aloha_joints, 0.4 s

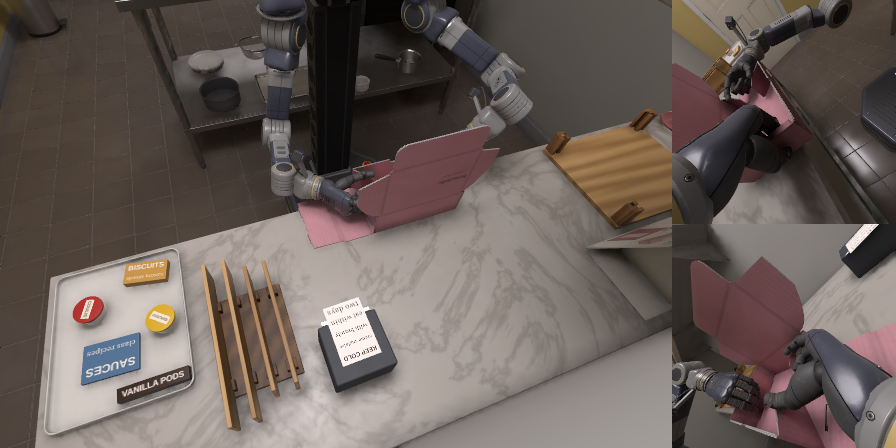R joints 41 22 -31 87 94 -61 18, 545 -114 895, 2 100 3, 100 -2 0, 48, tips 18 4 125, 15 90 126, 6 44 73, -10 40 65, -21 39 59. L joints 32 72 -65 75 97 -88 -56, 510 88 855, 0 0 -100, 9 100 0, 4, tips 15 -41 122, 20 -60 124, 4 -59 124, -12 -59 120, -27 -59 109. Torso joints 440. Base. Camera 1029 -407 1567, -52 20 -83, 33 94 3
[0.564, 1.265, -1.136, 1.310, 1.693, -1.529, -0.975, 0.04, 0.015, -0.041, 0.122, 0.020, -0.060, 0.124, 0.004, -0.059, 0.124, -0.012, -0.059, 0.120, -0.027, -0.059, 0.109, 0.716, 0.379, -0.546, 1.523, 1.647, -1.068, 0.321, 0.50, 0.018, 0.004, 0.125, 0.015, 0.090, 0.126, 0.006, 0.044, 0.073, -0.010, 0.040, 0.065, -0.021, 0.039, 0.059, 0.440, 0.000, 0.000, 0.000]

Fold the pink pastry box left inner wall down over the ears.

[0.545, 1.294, -1.160, 1.308, 1.673, -1.537, -0.948, 0.00, 0.016, -0.060, 0.114, 0.020, -0.045, 0.118, 0.004, -0.051, 0.119, -0.012, -0.057, 0.120, -0.027, -0.059, 0.109, 0.812, 0.443, -0.532, 1.491, 1.693, -1.184, 0.315, 0.52, 0.015, 0.003, 0.124, 0.015, 0.090, 0.125, 0.006, 0.044, 0.074, -0.010, 0.040, 0.066, -0.021, 0.039, 0.060, 0.439, 0.000, 0.000, 0.000]
